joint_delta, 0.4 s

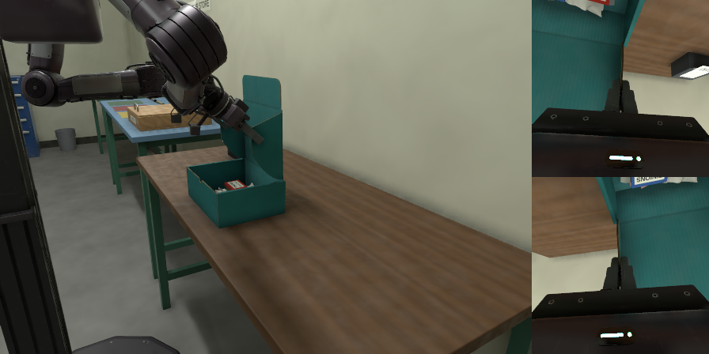R joints 34 43 -89 113 40 -71 57, 473 -121 227, 72 -9 -69, 13 99 1, 3. L joints -16 -1 -31 111 47 -43 -17, 477 106 227, 73 8 -68, -11 99 0, 3. Torso joints 945. Base. Camera 32 -950 446, 46 82 -33, 87 -49 0

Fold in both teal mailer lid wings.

R617457277468729511459502 L453528494500453592567502 B500500500
